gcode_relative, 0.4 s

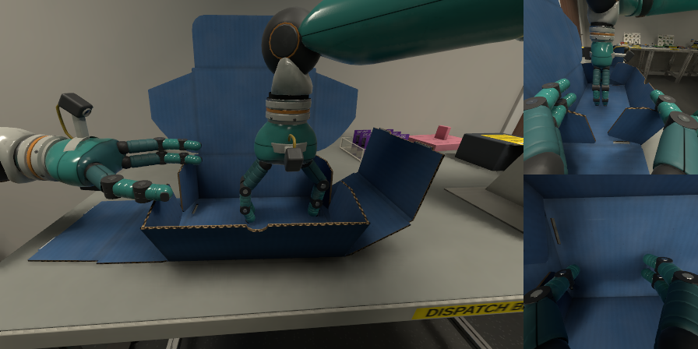R 483 -34 869, 0 1 -100, -6 100 1, 90, tips 0 -54 146, 12 53 146, -12 52 146. L 453 114 957, 3 -99 -10, -100 -3 -1, 112, tips 0 67 146, 12 -65 147, -12 -59 148. Base. Head 0 25. Camera 198 0 1065, 91 0 -42, 0 -100 0

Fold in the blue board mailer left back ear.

T1 G91 G1 X0.0 Y0.0 Z0.0 A0.0 B0.0 C0.0 S86.0
T2 G91 G1 X-4.6 Y-0.8 Z-1.7 A0.0 B0.0 C0.0 S113.2
T2 M100 (middle) 0.0 -4.1 -1.1
